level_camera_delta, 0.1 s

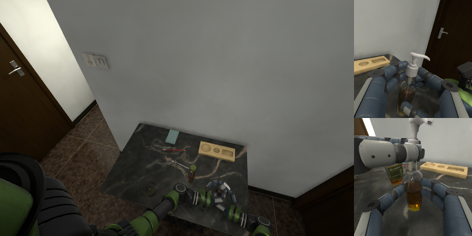R 241 925 299, -40 20 89, 91 0 41, 32, tips 0 -25 145, 12 25 146, -12 24 147. L 243 856 303, 89 13 45, 46 -8 -89, 15, tips 0 15 144, 12 -18 146, -12 -16 147. Base. Camera 1024, 0 72 69, 100 0 0

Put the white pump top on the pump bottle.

R500499500500500500485t500515495i500487496m500487496 L499504499498500500485t500486494i500516494m500510496 B500500500
